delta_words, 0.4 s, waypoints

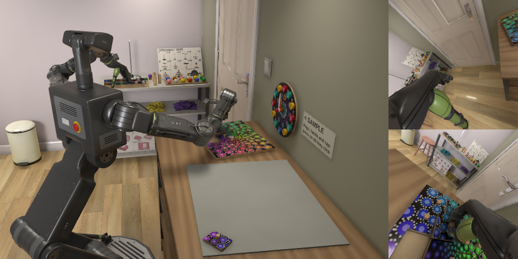R 127 698 1638, 0 100 -1, -18 1 98, 6, tips 15 36 124, 24 57 125, 6 57 125, -10 42 59, -22 41 54. L -394 514 1800, 0 100 0, -64 0 -77, 96, tips 15 12 123, 21 -106 124, 4 -106 125, -13 -107 122, -28 -104 102. Base. Camera 748, 0 40 92, 100 0 0

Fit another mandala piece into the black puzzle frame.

R left 1 down 6 near 2 tipaway 1 cw 1 close 6t500505498i499497499m500498499r500499500l500500500 L right 1 B500500500
